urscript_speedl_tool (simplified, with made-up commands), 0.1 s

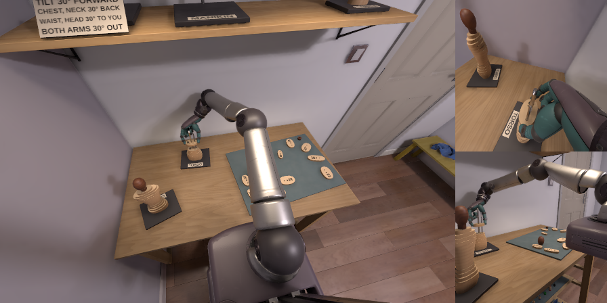R -185 649 577, 6 88 -46, -99 1 -12, 35, tips 15 13 124, 15 81 125, 6 45 63, -10 42 56, -22 41 51. Base. Camera 805, 0 79 62, 100 0 0

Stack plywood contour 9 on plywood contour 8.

speedl(in_tool([-0.034, 0.000, 0.061, 0.00, 0.00, 0.00]), a=5)
rq_move(201)
set_thumb([-0.008, -0.024, 0.004])
set_index([0.002, 0.019, 0.005])
set_middle([0.000, 0.000, 0.000])
set_ring([0.000, 0.000, 0.000])
set_little([0.000, 0.000, 0.000])
set_base([0.000, 0.000, 0.00])
